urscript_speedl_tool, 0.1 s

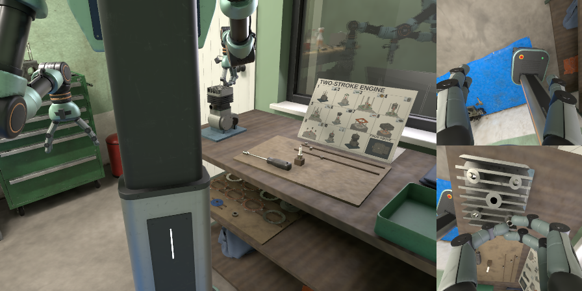R 46 298 1414, 0 100 0, 58 1 81, 0, tips 0 -9 130, 12 11 132, -12 -2 127. L -498 374 904, 1 100 0, 97 -1 26, 126, tips 0 75 145, 12 -74 147, -12 -74 147. Base. Camera 540, -1 40 92, 100 2 0

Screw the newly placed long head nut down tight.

speedl(in_tool([-0.001, -0.014, -0.005, 0.02, -0.02, 2.13]), a=5) # right
rq_move(255) # right
set_thumb([0.000, 0.000, 0.000]) # right
set_index([0.000, 0.000, 0.000]) # right
set_middle([0.000, 0.000, 0.000]) # right
speedl(in_tool([0.000, 0.000, 0.000, 0.00, 0.00, 0.00]), a=5) # left
rq_move(0) # left
set_thumb([0.000, 0.000, 0.000]) # left
set_index([0.000, 0.000, 0.000]) # left
set_middle([0.000, 0.000, 0.000]) # left
set_base([0.000, 0.000, 0.00])
